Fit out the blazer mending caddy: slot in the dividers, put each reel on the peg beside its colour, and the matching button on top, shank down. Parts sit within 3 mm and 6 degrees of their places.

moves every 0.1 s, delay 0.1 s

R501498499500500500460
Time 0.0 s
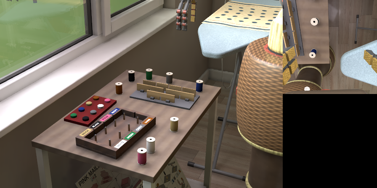C526 R548632696500600500542500591132e594485641

R498498493500500500460
R493499483500500500460
R486501469
R480504458
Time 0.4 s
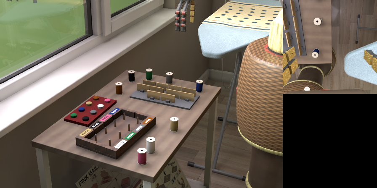C526 R545632689500600500542500591129e593485638

R478511453500500500460
R479519453500500500460
R482529458499500501460
R484537465499500501460
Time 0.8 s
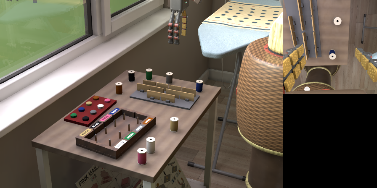C526 R535641669500600501542499591096e585487632

R489545473499500501460
R492549481499500501460
R496546488499500501460
R499537495500500501460
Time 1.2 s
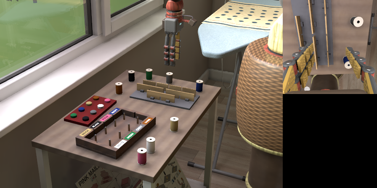C526 R531661660501600500542500591059e572499635

R501526498500500501461
R502515499
R501506500
R502502500
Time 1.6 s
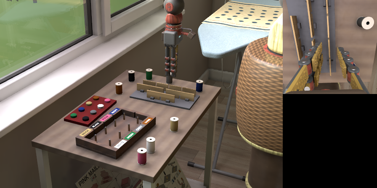C526 R531669660500600500542500591023e567504637

hold
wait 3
R501498500
R501497500
hold
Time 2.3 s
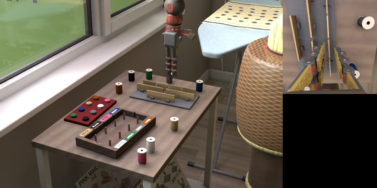C526 R531669660500600500542500591020e567504637

hold
R501499500
R497505501
R493513502
R492520502
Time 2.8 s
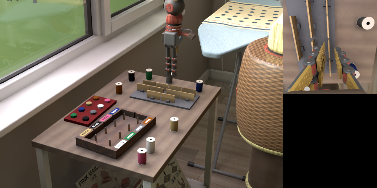C526 R530671660500600500542500591020e565507638

R493523502
R497523501
R500520500500500500480
R501514500
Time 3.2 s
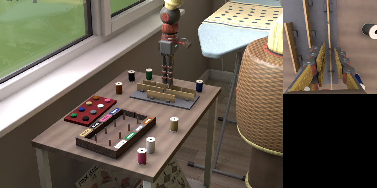C526 R527682661500600500542500591020e559516641

R501509500
hold
hold
hold
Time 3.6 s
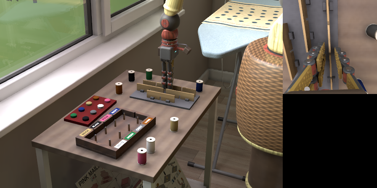C526 R527685661500600500542500591017e558518642

hold
hold
hold
R501488500500499500500
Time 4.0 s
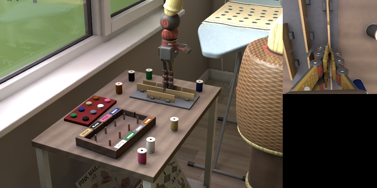C526 R527685661500600500542500591004e558518642

R499477498500498500500
R492469487501494500500
R485470473500489500500
R478477462500484500500
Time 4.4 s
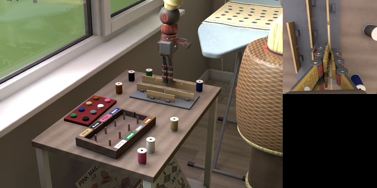C526 R525676657500600501536499593003e561509635

R475488455500480501500
R473495452499477501500
R472498452499475501500
R473499453499473501500
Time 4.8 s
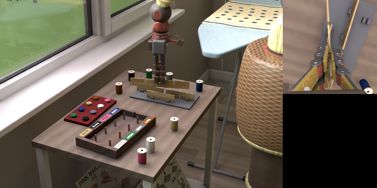C526 R513671638499600501506499600003e556508621

R473499453499472501500
R473498453498471501500
R473499453498471501500
R472499453498472501500
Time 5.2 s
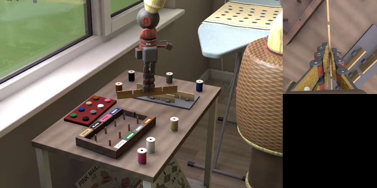C526 R501671617499600500464499593003e551510608

R472499453499472501500
R472499453499473502500
R473499453498476501500
R473499454498479501500
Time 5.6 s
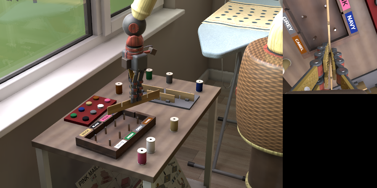C526 R489671596498600499430499572003e546514596

R474499456498482501500
R479501463499487501500
R485503473499492501500
R492505486499496501500
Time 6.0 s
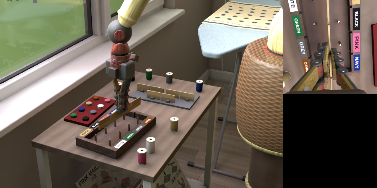C526 R478672578498600498415500553003e542519587

R497506496499498501500
R501503500
R502500500500500500500
R501498500
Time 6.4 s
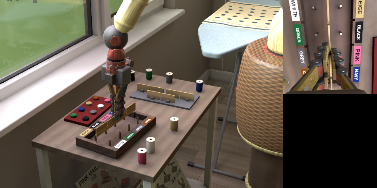C526 R477675576498600497414500551003e541521586

hold
hold
R501500499
R501503498
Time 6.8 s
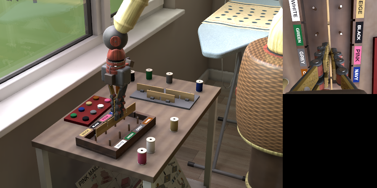C526 R477675575498600497414500551003e541521586

R502505498
R502505500
R502504501
R502504502
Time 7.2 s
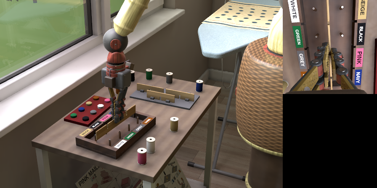C526 R477678575498600497414500551003e540524585

R502504501501500500500
R501506500502500499500
R501508499503500498500
R500509499
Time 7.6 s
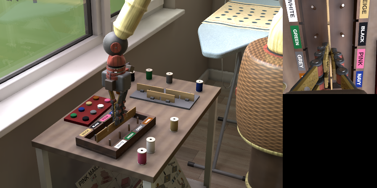C526 R477681575499600499414500551003e538527584

R501507500501500500500
R501504501
hold
hold
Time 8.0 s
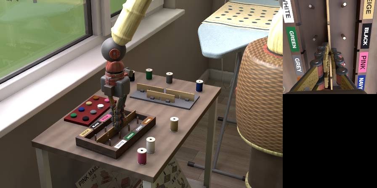C526 R477684575500600501414500551003e537529583

R501499500500500500514
hold
hold
hold
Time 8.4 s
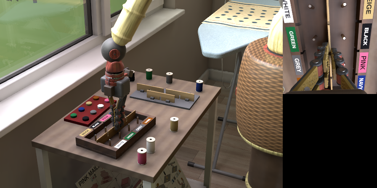C526 R477684574500600501414500551009e537529583

hold
hold
hold
hold
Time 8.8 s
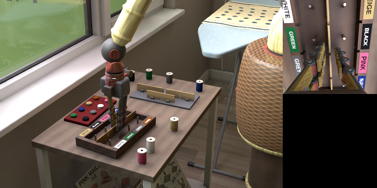C526 R477684574500600501414500551020e537529583

hold
hold
R502487501
R503477504500502500500
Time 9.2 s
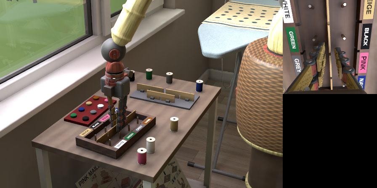C526 R477683575501600501414500551020e538528583

R508472517500507500500
R516477531500513500500
R521484543500519500500
R524493548500523500500
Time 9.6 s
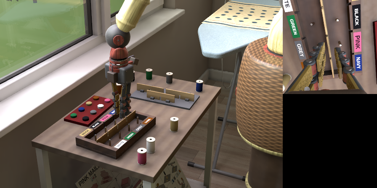C526 R482673586500600500425500566020e543518591

R525498550500526500500
R525498550500529500500
R525498550501531499500
R525498550501532499500
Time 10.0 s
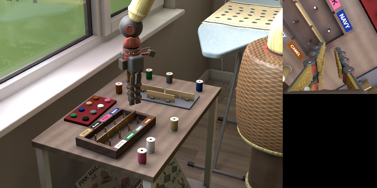C526 R492673608500600500459500591020e547514604

R525498550501533500500
R525498550501532500500
R525498550501530500500
R524498550501529500500
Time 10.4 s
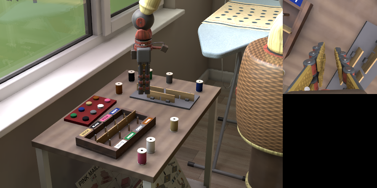C526 R503673631500600500506500600020e552512618

R524499549501525500500
R523501547501521500500
R519506538500516500500
R513510526500510499500
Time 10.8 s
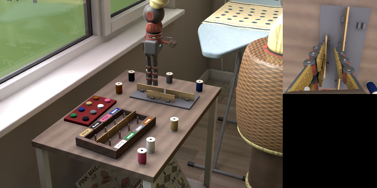C526 R512675650499600499538501593020e557512631

R507510514501505499500
R502508505
R501504500
hold
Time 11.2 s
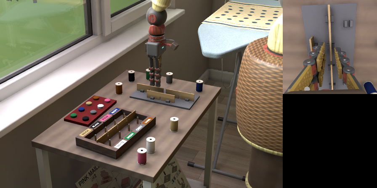C526 R514679654501600500542500591020e555516634

hold
hold
R501501502
R501504503
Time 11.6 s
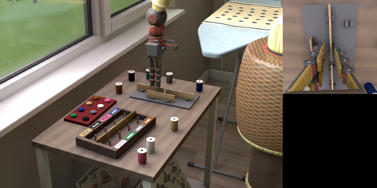C526 R514679654500600500542500591020e555516634

R501506503
R501505501
R501507500
R501509500500501501480
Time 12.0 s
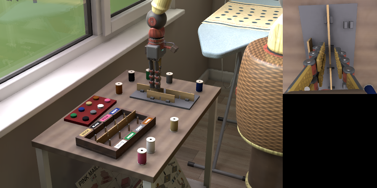C526 R513682655500600500542500591020e554518635

R501508500
R501505500
hold
hold
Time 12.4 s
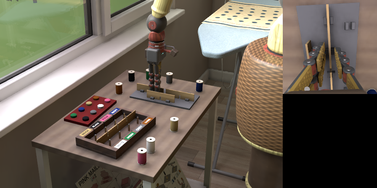C526 R513685655500600500543500590017e553521636

hold
hold
hold
hold
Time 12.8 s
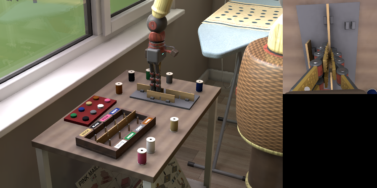C526 R513685655500600500543500590003e553521636

R501488500
R500477497
R496470484
R492470470501501501500
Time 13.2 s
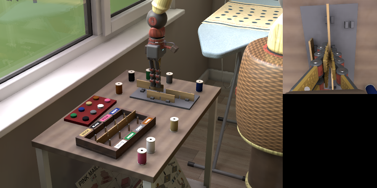C526 R513678652499600500543500590003e556514632

R487477458501501501500
R484487451500502501500
R483495448500502501500
R484497448500502502500
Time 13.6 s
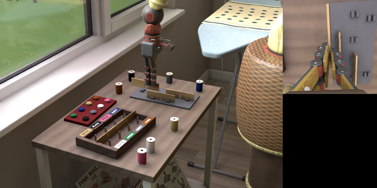C526 R506671631498600502545499589003e555509618

R485498449500502503500
R485499449500503503500
R485499448500502502500
R484499448500502502500
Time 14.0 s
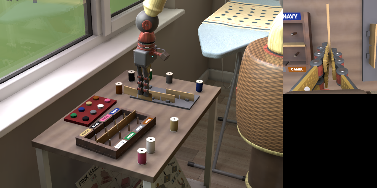C526 R499671608495600504548499588003e552510603

R484499449500502502500
R486500451500502502500
R489501460
R492503471
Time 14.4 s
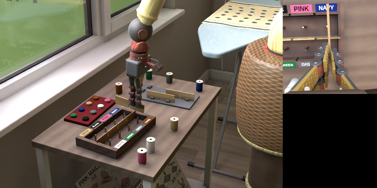C526 R493672587493600505551499586003e550512589

R496505485
R499506495
R500503500
hold
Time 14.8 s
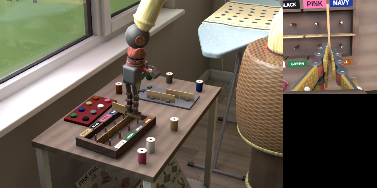C526 R491675583493600504550500586003e549515587

hold
hold
R501500500
R501503500
R501507500
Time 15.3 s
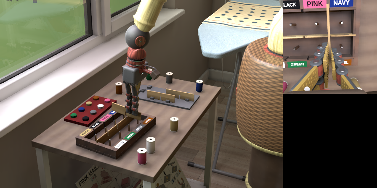C526 R491675583493600504550500586003e548516587

R502509500
R502507500
R502504500
R502503501499500498500
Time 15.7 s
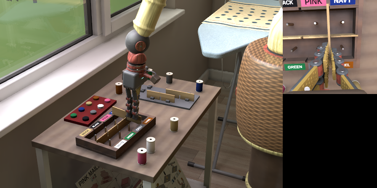C526 R491679583493600504551500586003e547518587

R501504501497500496500
R500507502497500495500
R500509502497500496500
R500507501
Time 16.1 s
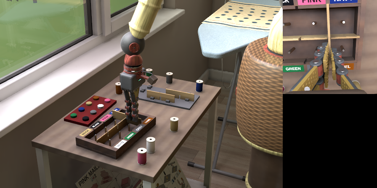C526 R491683583500600500551500586003e543522589

R501504501
R501500500
hold
hold
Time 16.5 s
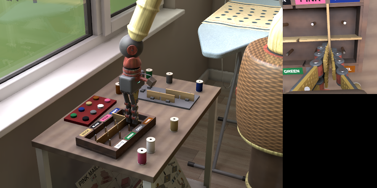C526 R491684583500600500550500586003e542523589

hold
hold
R501498501500500500514
hold
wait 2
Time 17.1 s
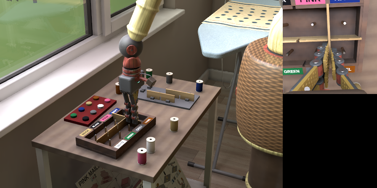C526 R491684584500600500551500586004e542524589

hold
hold
hold
hold
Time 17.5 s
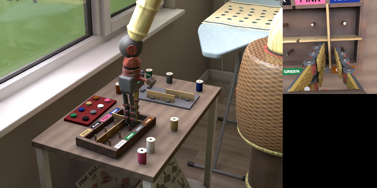C526 R491684584500600500550500586020e542524589

hold
R501488500
R503477503
R510473515
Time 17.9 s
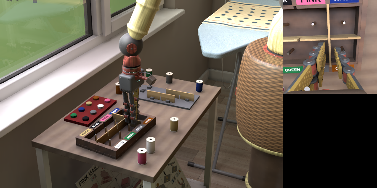C526 R491680584500600500550500586020e544520589

R520477529500499500500
R526485540500498500500
R529492545500498500500
R531497547500498499500
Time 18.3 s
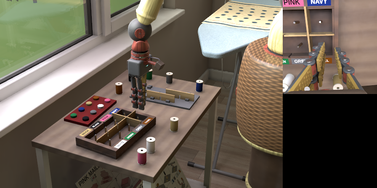C526 R501673600499600500549501587020e551512599

R531499547500497499500
R531499547501497500500
R531498547501497500500
R531499547501497500500
